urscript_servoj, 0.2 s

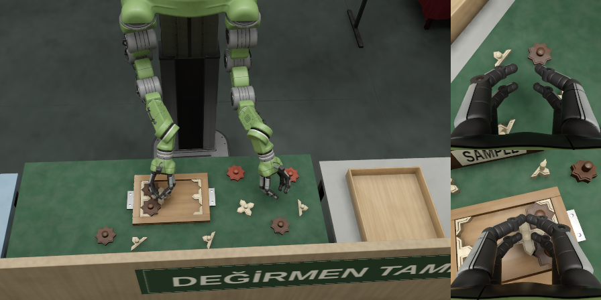R joints -14 -29 79 62 135 92 -91, 595 -147 65, 62 -16 -77, -24 -97 1, 0, tips 18 -6 146, 18 7 146, -18 16 146, -18 -14 146. L joints 4 -9 65 64 133 103 -101, 631 304 96, 54 30 -79, 48 -88 -1, 27, tips 18 22 146, 18 -22 146, -18 -22 146, -18 22 146. Torso joints 675. Base. Camera 1506 -63 1674, -56 10 -82, 9 99 5
servoj([-0.2458, -0.5004, 1.3861, 1.0801, 2.3504, 1.6023, -1.5927]) # right
rq_move(255) # right
set_thumb([0.018, -0.006, 0.146]) # right
set_index([0.018, 0.007, 0.146]) # right
set_middle([-0.018, 0.016, 0.146]) # right
set_ring([-0.018, -0.014, 0.146]) # right
servoj([0.0739, -0.1559, 1.1337, 1.1255, 2.3190, 1.7937, -1.7663]) # left
rq_move(199) # left
set_thumb([0.018, 0.022, 0.146]) # left
set_index([0.018, -0.022, 0.146]) # left
set_middle([-0.018, -0.022, 0.146]) # left
set_ring([-0.018, 0.022, 0.146]) # left
set_torso([0.675])
set_base([0.000, 0.000, 0.0000])

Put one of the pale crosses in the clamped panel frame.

servoj([-0.2434, -0.5033, 1.3624, 1.0845, 2.3664, 1.5700, -1.5792]) # right
set_thumb([0.018, -0.004, 0.145]) # right
set_index([0.018, 0.004, 0.144]) # right
set_middle([-0.018, 0.012, 0.145]) # right
set_ring([-0.018, -0.010, 0.145]) # right
set_base([0.000, 0.000, 0.0002])
